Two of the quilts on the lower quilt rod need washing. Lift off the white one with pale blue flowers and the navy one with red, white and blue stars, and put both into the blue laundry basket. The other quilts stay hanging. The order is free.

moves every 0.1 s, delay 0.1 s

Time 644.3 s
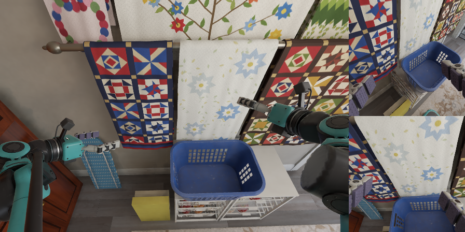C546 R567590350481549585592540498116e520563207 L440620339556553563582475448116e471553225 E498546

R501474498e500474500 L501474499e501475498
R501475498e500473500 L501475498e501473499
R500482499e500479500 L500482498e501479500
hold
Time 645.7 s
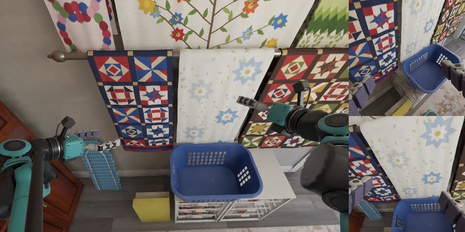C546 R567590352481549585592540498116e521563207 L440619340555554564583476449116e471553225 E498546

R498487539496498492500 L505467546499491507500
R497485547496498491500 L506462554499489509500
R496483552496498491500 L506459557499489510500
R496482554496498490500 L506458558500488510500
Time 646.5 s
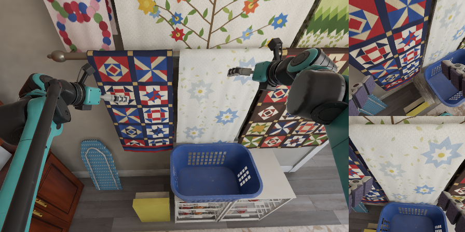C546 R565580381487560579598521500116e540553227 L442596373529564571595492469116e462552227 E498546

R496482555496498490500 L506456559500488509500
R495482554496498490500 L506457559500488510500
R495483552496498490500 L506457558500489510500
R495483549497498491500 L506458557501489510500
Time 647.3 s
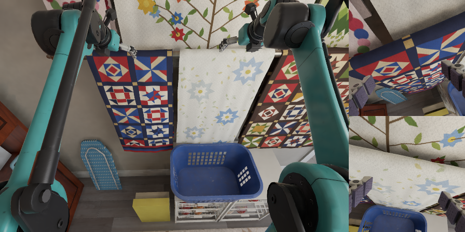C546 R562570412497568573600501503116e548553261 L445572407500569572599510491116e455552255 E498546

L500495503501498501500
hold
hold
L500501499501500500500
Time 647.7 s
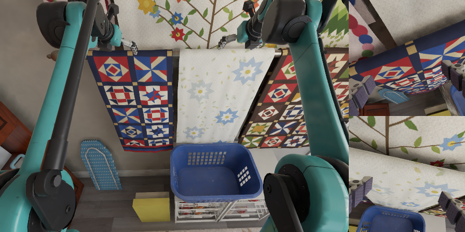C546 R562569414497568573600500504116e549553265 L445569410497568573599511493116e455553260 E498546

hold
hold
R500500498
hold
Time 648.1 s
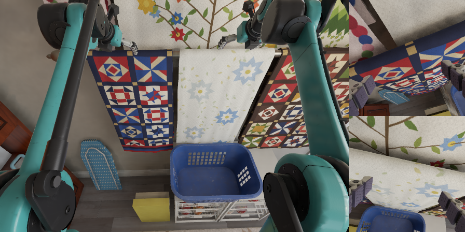C546 R562569414497568573600500504116e549554265 L445570410497568573599512493116e455553259 E498546

L499500497
R500499496 L499500496
hold
hold
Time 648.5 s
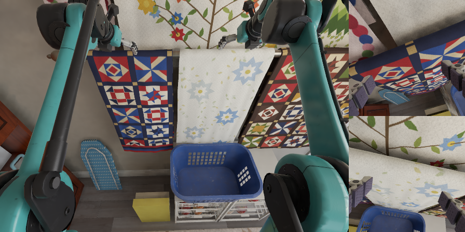C546 R562569414497568573600500504116e549554265 L445570410497568573599511493116e455553259 E498546

R500500497 L499501497
hold
hold
L500500498
hold
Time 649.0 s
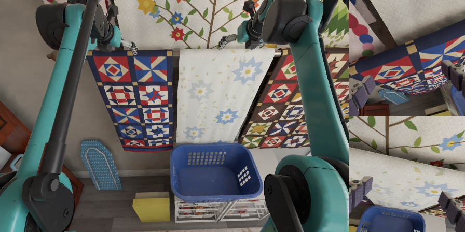C546 R562569414497568573600500503116e549553265 L445570409497568573599511493116e455553259 E498546

R499503502 L500503503499500500500
R499507509499500500500 L500507509497500500500
R498515522498500499500 L499513522494500500500
R498524536496500499500 L499521537491500500500
R498529543495499499500 L499525544490500500500
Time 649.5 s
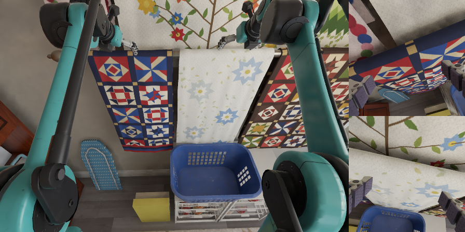C546 R562570417497569573600500503116e549554269 L445571412497570572599511493116e455554264 E498546

R498529542495499500500 L499527543490500500500
R498525534 L499524534493500500500
R499520522498500500500 L499520522
R499515512 L499516512
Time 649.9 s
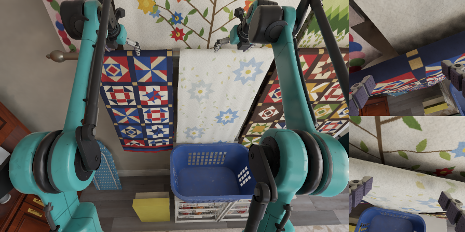C546 R561579429497573569600500504116e550560281 L445579425497577563599510492116e453562282 E498546

R499513508 L499514507
R499511507 L499511506
L499509506
hold
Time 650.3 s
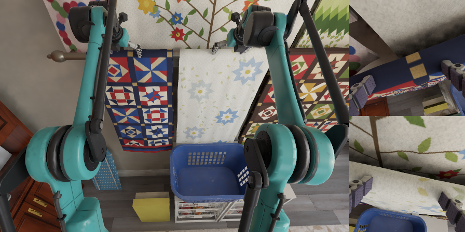C546 R561583434497573568600500504116e550562288 L445583430497578563599510492116e453565288 E498546

hold
L499506505
hold
R500505505500500500490 L499506505499500500490
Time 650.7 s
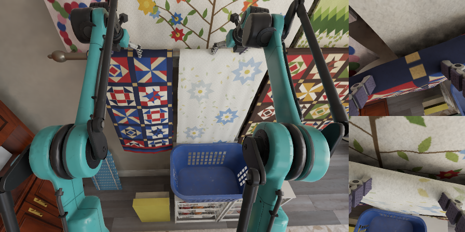C546 R561584436497573568600500504116e550563290 L444583431497577563599510491116e453566291 E498546

R500506506500500500490 L499504504499500500490
R500506506500500500490 L499503503500500500490
R499505505500500500490 L499501501
R499505506500500500490 L500502502500500499490
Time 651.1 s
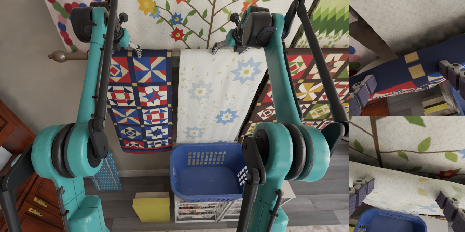C545 R561583436497573569600500504107e551563292 L444583432497577563599511491106e453566292 E498546

R500503505499500500490 L500499501499500499490
R500503505499500500490 L500500501499500499490
R500503504499500500490 L500499502499500499490
R500504504500500500490 L500500502500500500490
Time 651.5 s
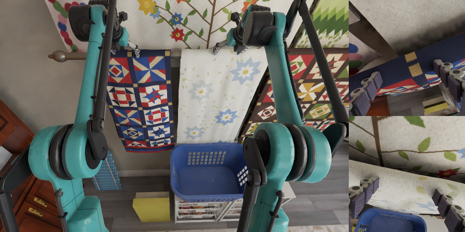C546 R561582435497573568600500504094e551563290 L444581430497578563599510491091e453565291 E498546

R500504505500500500490 L501501502500500500490
R501505506500500500490 L501503503500500500490
R500506506500500500490 L500503503500500499490
R500507507500500500490 L499504504500500500490
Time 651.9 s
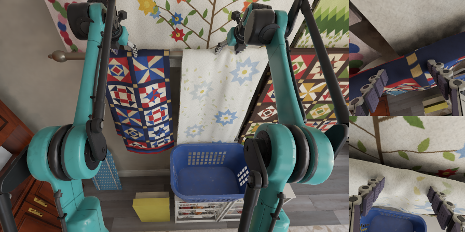C546 R561581434497573568600500504077e550562289 L445580429497578563599510491072e453565290 E498546

R500507508500500500490 L499504504500500500490
R500508509499500500490 L500505505499500500490
R500508509499500500490 L500505506499500500490
R500509510499500500490 L500505507499500500490
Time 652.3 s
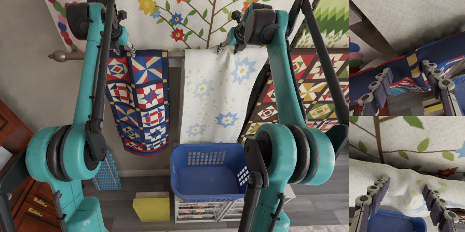C546 R561580434497573569600500504059e551562290 L445580429498578563599510491051e453565291 E498546

R500509510500500500490 L500505507500500500490
R500510510500500500490 L500506507500500500490
R500510511500500500490 L500506507500499500490
R501510511499500500490 L500506507500499500490
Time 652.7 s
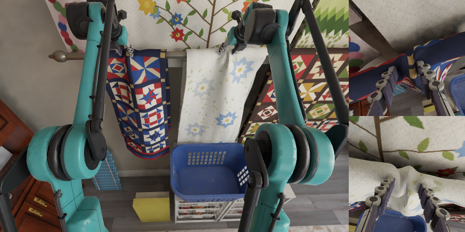C545 R561580433497573569600500504042e551562290 L445580429498578563599510491033e453565291 E498546

R501510511499500500490 L500506508500500500490
R501510511499500500490 L500505508499500500490
R500510511500501499490 L500505508499500500490
R500509511500501499490 L500505507499500500492
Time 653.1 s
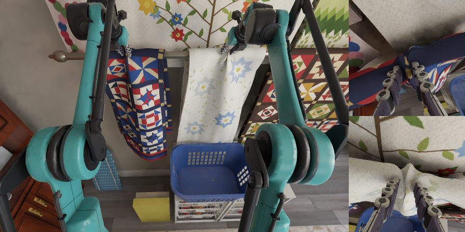C545 R561580433497573568600500505023e551562290 L445580429498577563599510491015e453565291 E498546

R500509511500501500490 L500505507500500500493
R501509511499500500493 L500505506500500500495
R501509511499500500493
R501509510
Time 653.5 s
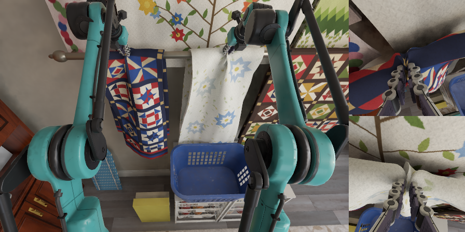C546 R561580433497573568600500504005e551562290 L445580429498578563599510491005e453565291 E498546

hold
hold
R501500502 L500497501
R501491494 L500489495
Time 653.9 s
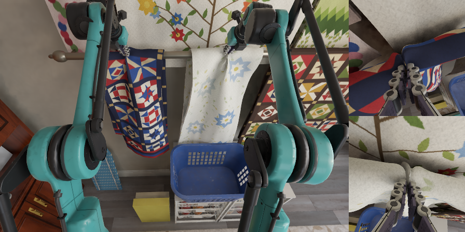C546 R561580433497573568600500504005e551562290 L445580429498578563599510491002e453565291 E498546

R501483487 L500482489
R501477479501499499500 L500478481
R500473470501497499500 L501474472502501500500
R500472464501495498500 L501473466502503500500
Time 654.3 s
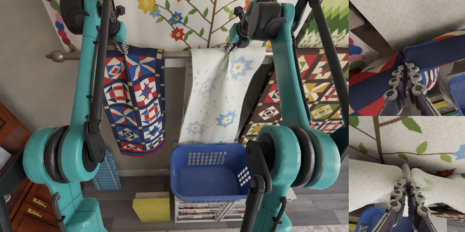C546 R561577428497574568600500505004e550560282 L445576424498578562599510491002e453563284 E498546

R500473463500494498500 L501473464502504500500
R501475466500493497500 L501476466502504500500
R501474467500493498500 L501476467501504500500
R501472464500492498500 L500473465501504499500
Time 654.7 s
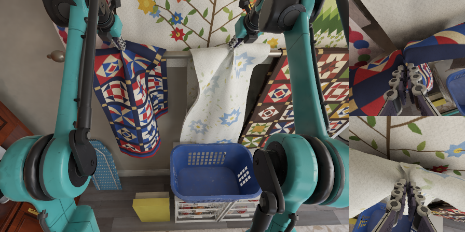C546 R561568419495573568599497510004e550557277 L445568416500577564599510488002e453559278 E498546

R501467456499492498500 L500468458501505499500
R501464447499491498500 L500465449501506499500
R502463439499489499500 L500464441500508499500
R502464434499487499500 L501466436500510499500
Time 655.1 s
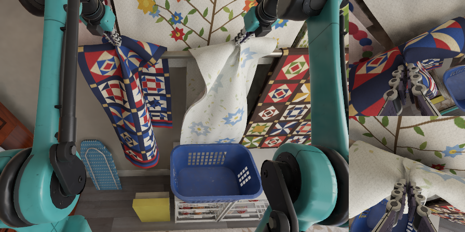C546 R562559407491574567598495519004e550555268 L445559403504576564598509483002e453555267 E498546

R502467434499486499500 L501469435500511499500
R502470435498485498500 L501471435500512499500
R502473434498485498500 L501474435499512499500
R503475432498485498500 L501476433499512498500
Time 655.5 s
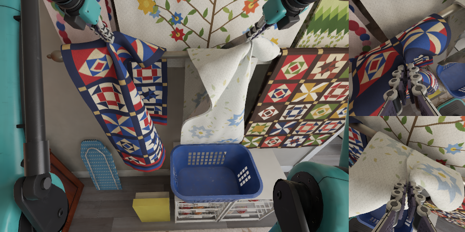C546 R563548388482575564594494533004e550552260 L446548385512576564596508472002e454552256 E498546

R503478429497485499500 L501479431498513498500
R503481427497485500500 L500481428497514498500
R504485426497485500500 L500485426495515497500
R504489426497485500500 L500488426494516497500
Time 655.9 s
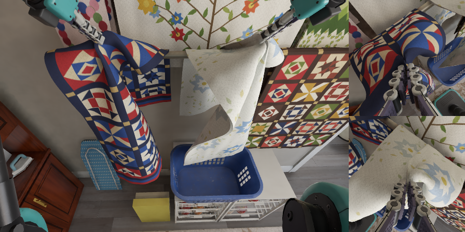C546 R564541366474577558588494548004e549551252 L446541364522577560591506459002e455551245 E498546

R504492426496485500500 L500492426493517496500
R504494426496485500500 L499494427492517496500
R504496426496485500500 L499496426491517496500
R504498426496485500500 L499497426491517497500
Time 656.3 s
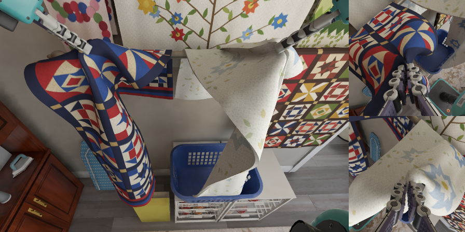C546 R566537344465578551579495562004e546551245 L446538341534579550583500444002e457551238 E498546

R504499430496486500500 L499498430492516497500
R504499436496487500500 L499499436492515497500
R504499445496489500500 L499499446492513497500
R504500454497491499500 L499500454492512497500
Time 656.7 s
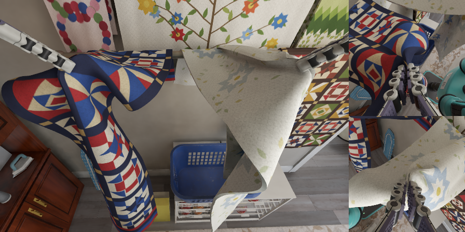C546 R567536322457580543568497573004e542551240 L446537320545581537572492431002e461551235 E498546

R504502459497492499500 L499501459493511497500
R503503462497492499500 L498502461493510497500
R503503461498492499500 L498503461493510497500
R503502461498492499500 L498503461493509498500
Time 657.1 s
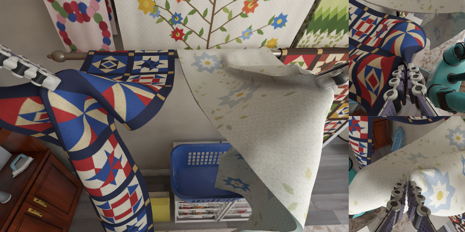C546 R569537309454581537561498579004e539551239 L447536306551582526563485424002e462551234 E498546

R503502466498494499500 L498503466493508498500
R503502473498495499500 L498502473495507499500
R502502483 L499502483496505499500
R501501491499498500500 L499501491
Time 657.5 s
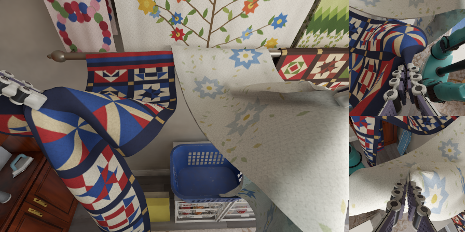C546 R570537299453582533556499583004e536551239 L446537296555582516555479420002e464551234 E498546

hold
hold
hold
hold
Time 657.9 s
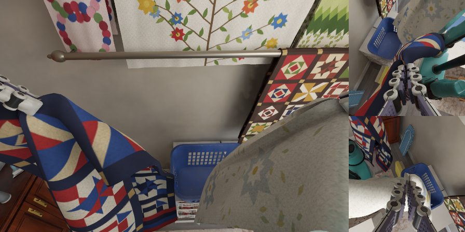C546 R570537297452582531554500584004e536551239 L446537294556582513553477419002e464551234 E498546

hold
R500501499
L499502500
L499502501
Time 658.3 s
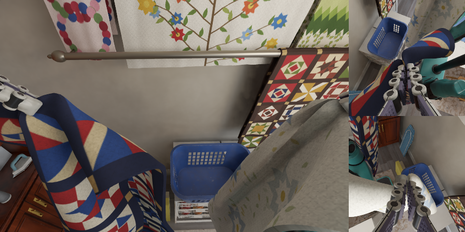C546 R570537297452582531554500584004e536551239 L446537294556582513553477419002e464551234 E498546

L500502500
hold
hold
hold
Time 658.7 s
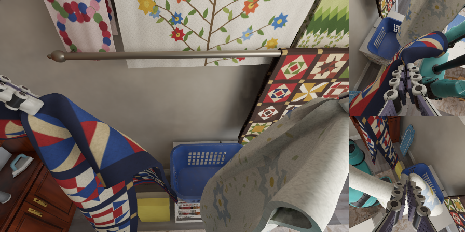C546 R570537297452582531554500584004e536551239 L446538295556582513553477419002e464551234 E498546

hold
R500499503501500500500
R499497509502501500500
R498496518504501499500
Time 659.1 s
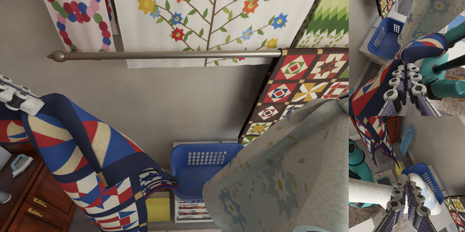C546 R570537297452582531554500584004e536551239 L446538295556582513553477419002e464551234 E498546

R498495525505501499500
R498495530507501498500
R497494532507501498500
R497494533508502498500
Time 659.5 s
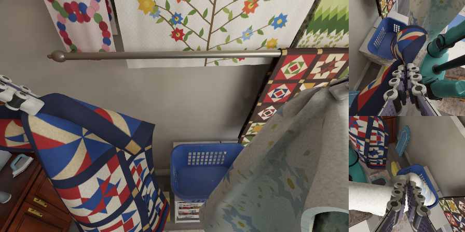C546 R569536304453581535555495583004e539551240 L446538295556582513553477419002e464551234 E498546

R497494533508502498500
R497494538509502498500
R496494544510503498500
R496494553511503496500
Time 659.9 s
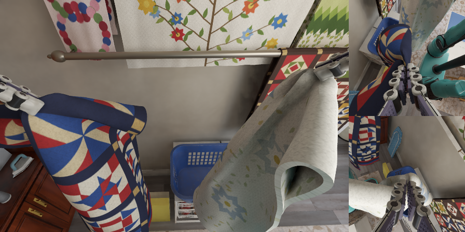C546 R568534316456579542556487582004e541551241 L446538295556582513553477419002e464551234 E498546

R495494560511504495500
R495494565511504493500
R495494567511505493500
R495495568512505493500
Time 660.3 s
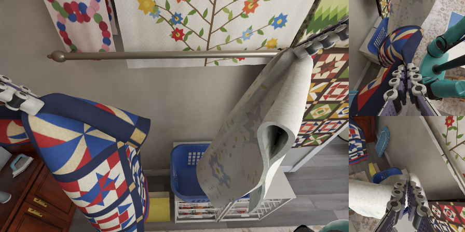C546 R567532334462577551557476578004e545551244 L446538295556582513553477419002e464551234 E498546

R495495567512505493500
R495496562512505494500
R495496556511504495500
R496497548509504495500
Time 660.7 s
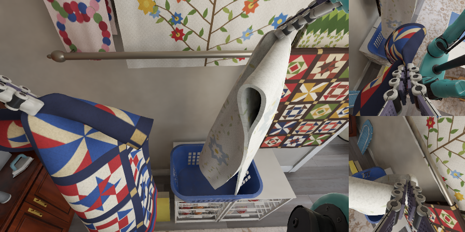C546 R565531356470573561559464572004e549551251 L446538294556582513553477419002e464551233 E498546

R496498541507504495500
R497499536506504495500
R498502534505503495500
R498509532504503495500
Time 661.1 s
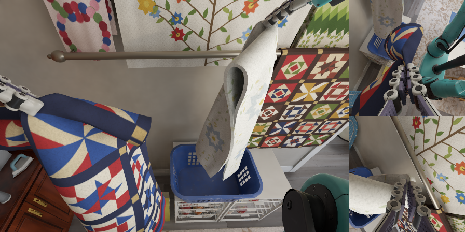C546 R564530372477569568560454566004e551552258 L446538294556582513553477419002e464551233 E498546

R498519531503502495500
R498535525501501496500
R498551518499499498500
R499564508497497500500
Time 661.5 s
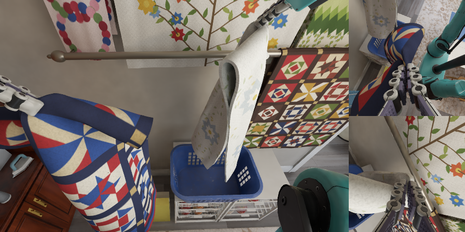C546 R563536381482569570559450564004e550552258 L446538294556582513553477419002e464551233 E498546

R499572500495496501500
R500575495494495502500
R500576494493495502500
R500576494493495502500
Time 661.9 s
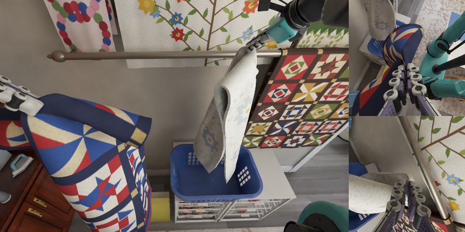C546 R563557384479571567556453568004e547551248 L446537294556582513553477419002e464551233 E498546

R500576494493494502500
R500576493493494502500
R500576493493494502500
R500576493493495502500
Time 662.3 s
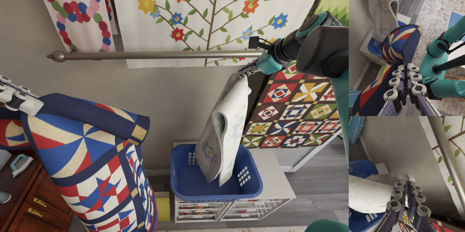C546 R563581383473575561553459574004e546551244 L446538294556582513553477419002e464551233 E498546

R500575493493495502500
R500575493493495502500
R500575494493494502500
R500576494493494502500
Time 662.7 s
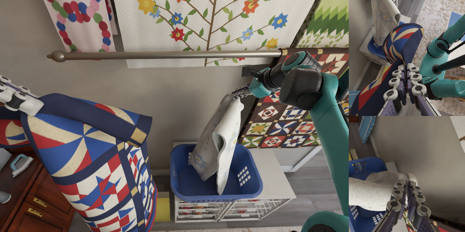C546 R563606382468578554550466580004e546551247 L446537294556582513553477419002e464551233 E498546

R500576494493494502500
R500576494493495502500
R500575495493496501500
R500575496493497501500
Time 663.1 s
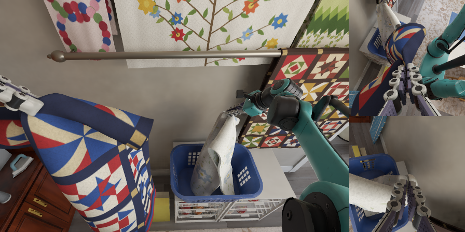C546 R563630380462581546545473585004e550552255 L446538294556582513553477419002e464551233 E498546

R500575496493498501500
R500573497494498501500
R500569497494498501500
R500556497
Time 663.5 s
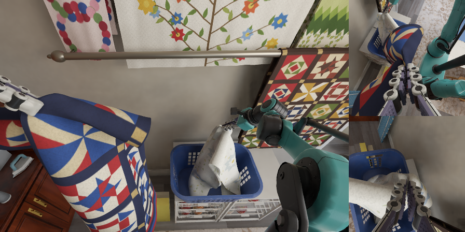C546 R563654380460583539543480588004e555555269 L446537294556582513553477419002e464551233 E498546

R500541497496499501500
R500524497
hold
hold
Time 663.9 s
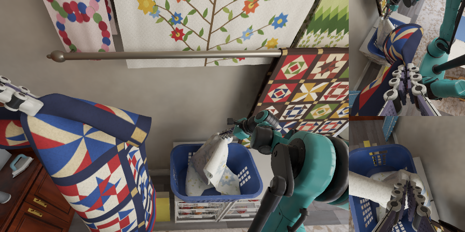C546 R562669379458584535543484589004e559559279 L446537294556582513553477419002e464551233 E498546

hold
R499500499500500499500
hold
hold
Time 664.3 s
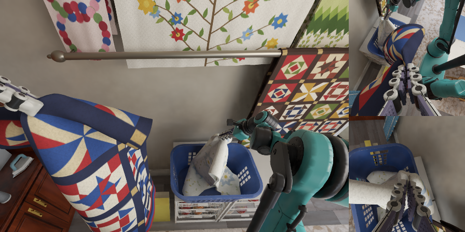C546 R563670379458584534542484589004e559560280 L446538294556582513553477419002e464551233 E498546

hold
R500501498
R500507498499500500500 L499500496
R500517498 L498500495
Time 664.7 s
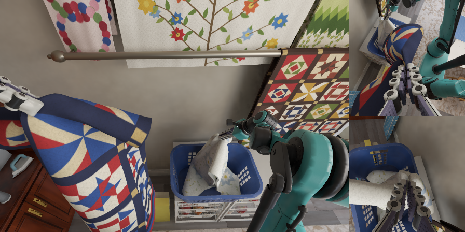C546 R562670379459584534542484589004e559559280 L446538294556582513553477419002e464551233 E498546

R499534499497499501500
R499549499496499501500
R500560499495498501500
R501565499495498501500
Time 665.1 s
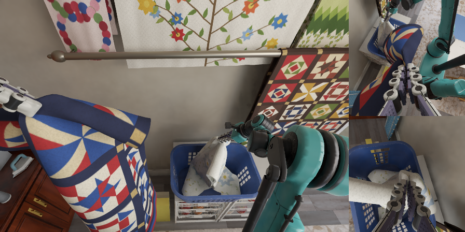C546 R562679380458585532542487590004e562563286 L446537294556582513553477419002e464551234 E498546

R501567498495498501500
R500568497495499501500
R500568497495499501500
R500568497494499501500 L500501498
